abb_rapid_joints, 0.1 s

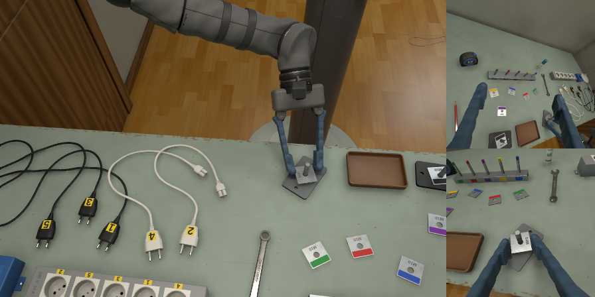R joints 78 19 -123 120 30 -85 -50, 465 33 808, 68 34 -65, 45 -89 0, 38. L joints -17 62 32 135 94 -75 -126, 475 363 1058, 73 -34 -59, -12 -92 37, 124. Camera 861 49 1468, -49 -24 -84, -34 94 -7
T_ROB_R: MoveAbsJ [77.5,19.0,-123.3,120.4,30.1,-84.5,-49.6], vmax, fine, tool0;
T_ROB_R: g_MoveTo 38.5;
T_ROB_L: MoveAbsJ [-16.6,61.8,31.8,135.2,94.5,-75.4,-125.7], vmax, fine, tool0;
T_ROB_L: g_MoveTo 124.0;

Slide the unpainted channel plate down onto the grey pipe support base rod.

T_ROB_R: MoveAbsJ [77.4,19.0,-123.4,120.3,30.0,-84.4,-49.6], vmax, fine, tool0;
T_ROB_R: g_MoveTo 27.7;
